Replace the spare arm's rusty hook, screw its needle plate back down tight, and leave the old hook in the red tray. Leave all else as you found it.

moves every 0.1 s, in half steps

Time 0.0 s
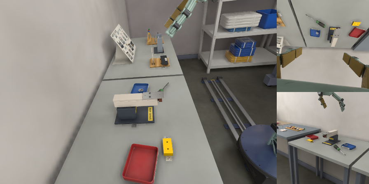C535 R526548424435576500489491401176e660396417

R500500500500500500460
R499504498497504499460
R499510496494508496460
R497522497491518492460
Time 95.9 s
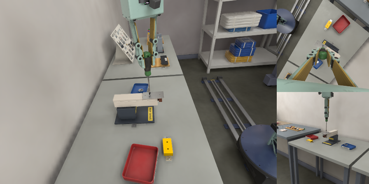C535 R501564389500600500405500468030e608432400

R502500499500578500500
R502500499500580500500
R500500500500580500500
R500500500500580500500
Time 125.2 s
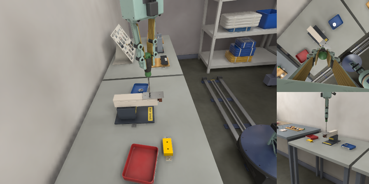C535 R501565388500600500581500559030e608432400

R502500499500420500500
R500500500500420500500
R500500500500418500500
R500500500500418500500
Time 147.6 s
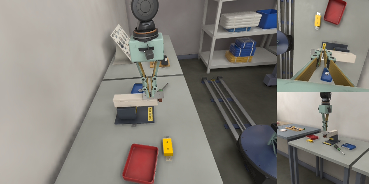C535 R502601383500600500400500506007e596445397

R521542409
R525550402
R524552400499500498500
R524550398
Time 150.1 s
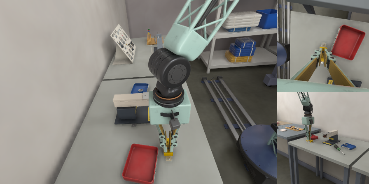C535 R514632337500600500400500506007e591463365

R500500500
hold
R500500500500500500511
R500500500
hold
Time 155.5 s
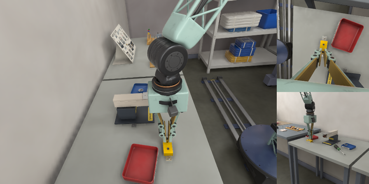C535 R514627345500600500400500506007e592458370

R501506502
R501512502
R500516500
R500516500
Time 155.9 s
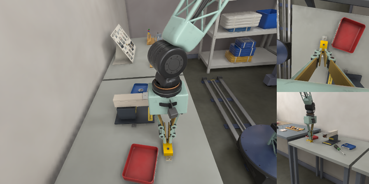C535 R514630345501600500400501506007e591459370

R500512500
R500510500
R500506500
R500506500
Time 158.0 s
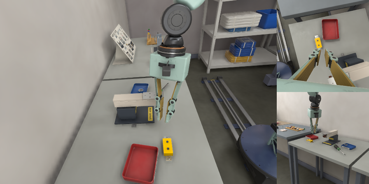C535 R512608358484597480413496550024e602440387

R489452569475568512540
R489460569479566513540
R491466570483566514527
R490472568489566512500
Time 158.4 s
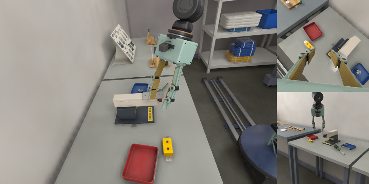C535 R510599373464591479448500585071e610429398

R492482566493564511500
R491490564497560509500
R496496564499558509500
R496506558501554508500
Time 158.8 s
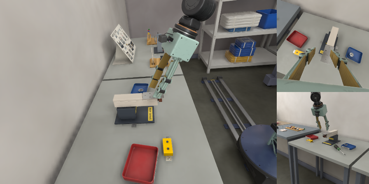C535 R508596387452588494490502599071e615425400

R497518543502540506500
R498526526503524503500
R499518511503512501500
R503506501503504501500
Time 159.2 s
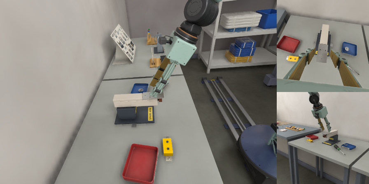C535 R507599392450587502506501600071e613427398

hold
hold
R501512497
R501522496502500499500
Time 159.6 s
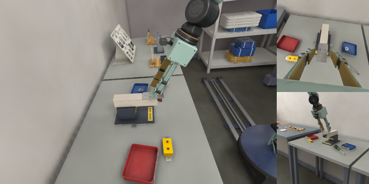C535 R508600392450587503506501600071e612427398

R501524496
R499520498
R501514502
R501512502
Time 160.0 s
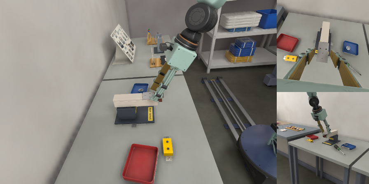C535 R508605391450587503506500600071e610430396

R500506500
hold
hold
R502500499500500500477
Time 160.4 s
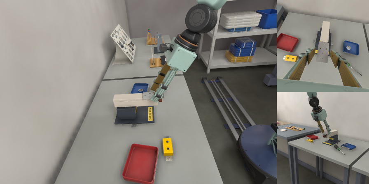C535 R508606391450587503506500600071e609431396

hold
R500500500
hold
hold
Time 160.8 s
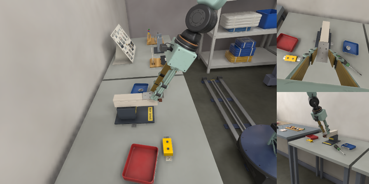C535 R508606391450587503506500600052e609431396

hold
hold
hold
R500496500
R500482500e501482502
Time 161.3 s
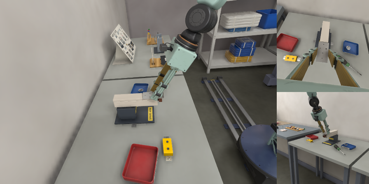C535 R508605391450587503506500600051e609430396

R500464500e501464502
R500450500e503452501
R500450500e504452501
R500450500e504454501
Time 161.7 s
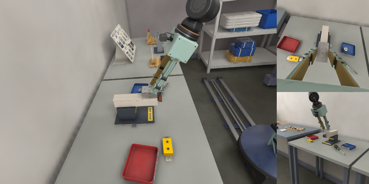C535 R508595391450587503506500600051e610422397

R500460500e500460500
R500476500e492472501
hold
hold
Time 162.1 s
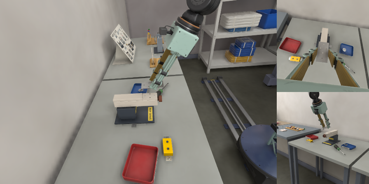C535 R508590391450587503506500600051e609415397

hold
hold
hold
R496498493
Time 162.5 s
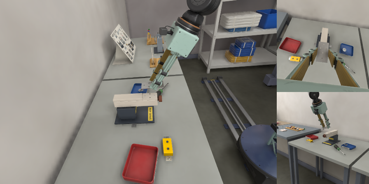C535 R508591391450587503506500600051e609416396

R493498483498500501500
R493500471
R493504458499500503500
R507516449498500501500
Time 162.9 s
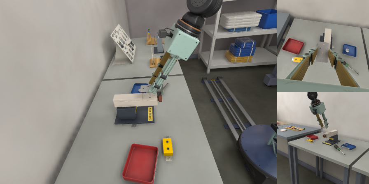C535 R506592384450586502506501600051e609417393

R521528443497500497500
R543544444498500492500
R561560449498500488500
R570576456500500485500
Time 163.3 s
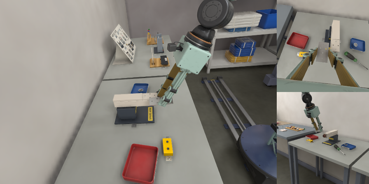C535 R517602373455589502507501600051e606420385

R579588466500498485500
R566588477500498487500
R551588483501500489500
R529582493501500491500
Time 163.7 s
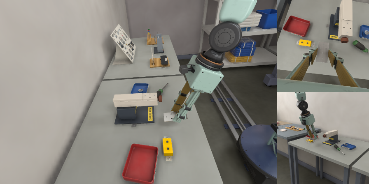C535 R529621368462592503507500600051e600430377

R512574498499500496500
R504562501
R502548499
R499530498
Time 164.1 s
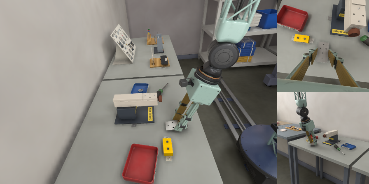C535 R530634368463593502506500600051e592441375

R500516500
hold
hold
hold
R500500500
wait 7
R500500500500500500515
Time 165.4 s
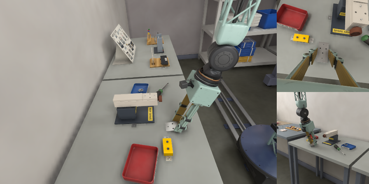C535 R530635368463593502506500600051e591442374

hold
hold
hold
R500498500
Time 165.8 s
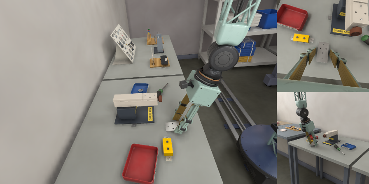C535 R530635368463593502506500600067e591442374

R500490500
R500478500
R501458502
R502440508
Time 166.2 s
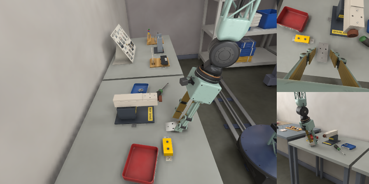C535 R530630368463593502506500600067e594438375

R508430525
R512428542501502497485
R508434565
R499438574501500502500
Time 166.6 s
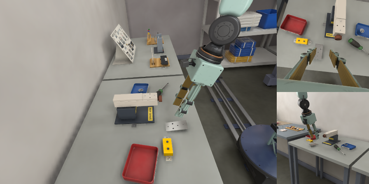C535 R532615376463593503507500600057e602425383

R479444572499500504500
R462448558500500506500
R448464542502500508500
R450484529502500508500
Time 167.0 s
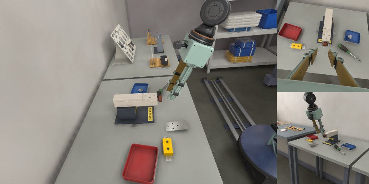C535 R525604389459591502506501600052e606419394

R458506513
R473524507501500504500
R482536502
R489538499501500504500
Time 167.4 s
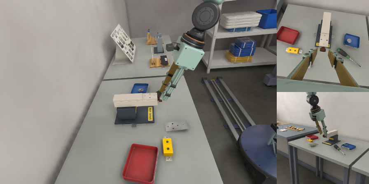C535 R518608391457590502506500600052e602424396

R496532499
R496522499
R498510501
hold
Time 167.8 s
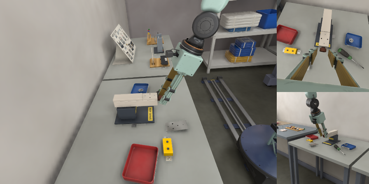C535 R517613391456590503506500600052e598428395

hold
R500500500500500500460
R500500500500500500460
R500500500500500500460
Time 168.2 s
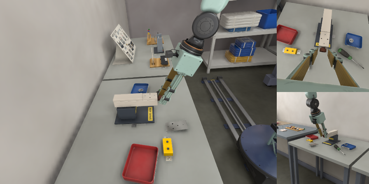C535 R517613391456590503506500600048e598428395

R500500500500500500460
R500500500500500500466
R500500500
hold
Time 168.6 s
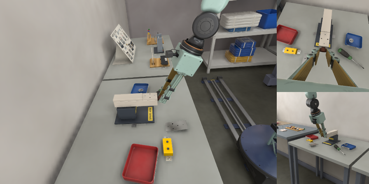C535 R517613391456590503506500600030e598428395

hold
hold
hold
R508500499
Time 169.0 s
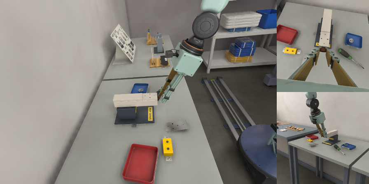C535 R517613391456590503506500600030e598428395

R516500499
R527500498
R528500497
R531500498
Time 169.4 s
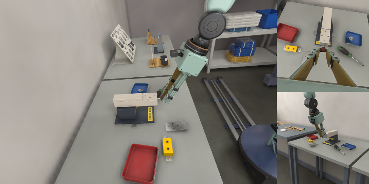C535 R522613391456590503506500600030e599427394

R533500498
R530502490
R530504476502498499500
R509506444506494498500
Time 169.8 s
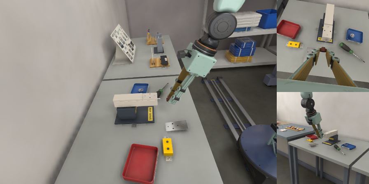C535 R528613387456590503505499600030e601425392

R489510415510492497500
R473516402511492496500
R464514402509492501500
R459512404505494503500
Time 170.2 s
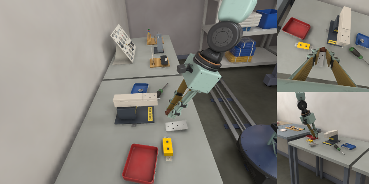C535 R522617367457590507499492600030e600430375

R450510405501494502500
R443510409
R438510413
R432508413495498504500
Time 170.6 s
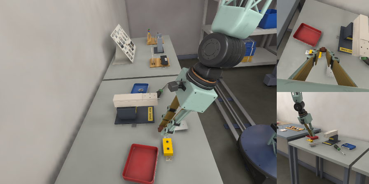C535 R511620347457590507497491600030e598438363

R424508415493498504500
R419508419491498505500
R409508420489500506500
R418512434489500506500
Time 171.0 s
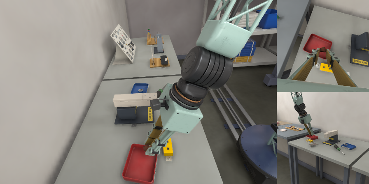C535 R495623330457590502498496600030e594448355

R437516455491498505500
R459512477492498507500
R479506494
hold
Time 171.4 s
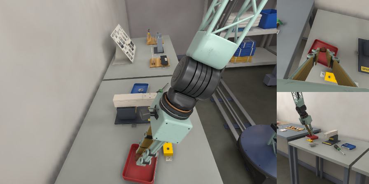C535 R489626325455589498497500600030e591455354

hold
hold
hold
R500506500
R500514500
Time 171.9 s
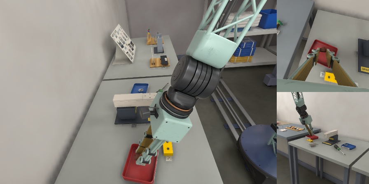C535 R489626325455589498497500600030e590455354

R500526500500502500500
R498532501
R498532501
R498524501
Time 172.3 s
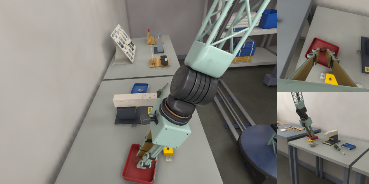C535 R489633325455589499498500600030e588460353

R500512500
R500510500
hold
hold
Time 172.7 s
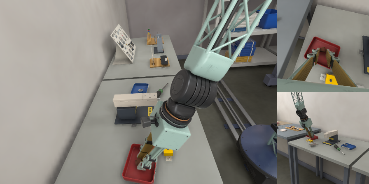C535 R489634325455589499498500600030e588461353

R500502500502500499515
hold
hold
hold
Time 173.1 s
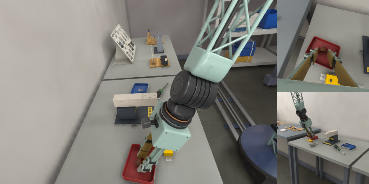C535 R489635325455589499498499600044e588461352

R500498500
R500490500
R500476500
R500454500
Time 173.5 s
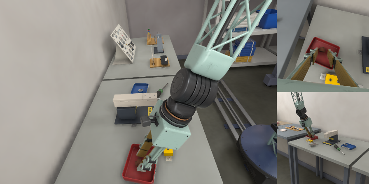C535 R489632325455589499498499600045e588460353

R501436502500498500500
R502422514507490502500
R503420528516480503496
R503424547529464505500
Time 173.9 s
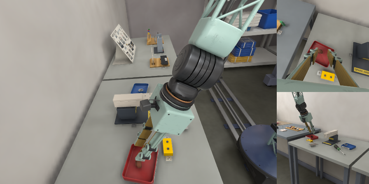C535 R489617328453588500490494599045e594448356

R499430563540450506500
R501438575548442506500
R501442582551442507500
R501448582551440509500
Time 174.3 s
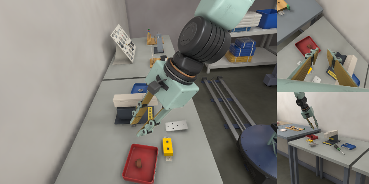C535 R489603343447584507453464580040e599436363

R501454582553440508500
R501462582552442506500
R499466582552442504500
R501474582549444503500
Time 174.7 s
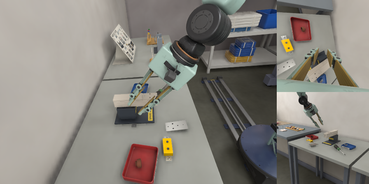C535 R489594360438578511428438533040e602429371

R501478582547444504500
R501484582547444504500
R501492582545444502500
R500498580543446503500
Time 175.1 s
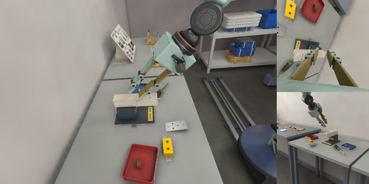C535 R489590378432573509428434478040e602425383

R500502580541446504500
R502510579539446502500
R503516581536448501500
R501520582534448502500
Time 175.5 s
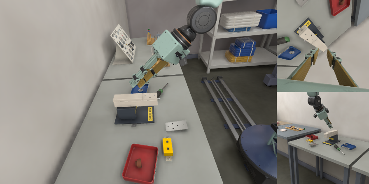C535 R489592395428569501447446434040e599426399

R500526580532446502500
R500534580531446505500
R502538579529446505500
R503546581527444506500
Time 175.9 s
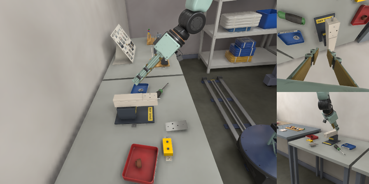C535 R489598412428569489481465408040e595431419

R503550581525444507500
R503558581525444507500
R500562580525444507500
R500568580524442509500
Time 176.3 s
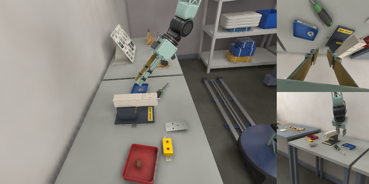C535 R490610429433569473522485404040e590442442

R502572577522444510500
R503568560518458509500
R502554537513474506500
R500532515507488502500
